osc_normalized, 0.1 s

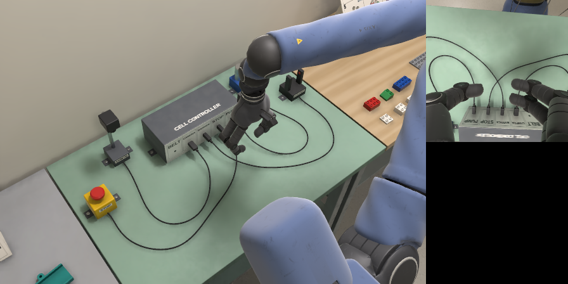R 541 -309 148, 0 1 -100, 0 100 1, 48, tips 0 -36 159, 15 35 160, -15 34 160. Base. Camera -30 246 1147, 49 -37 -79, -61 -79 -1

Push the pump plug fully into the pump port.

[-0.012, 0.006, 0.005, 0.000, 0.000, 0.000, 0.36, 0.000, 0.000, 0.000, 0.000, 0.000, 0.000, 0.000, 0.000, 0.000, 0.000, 0.000, 0.000]
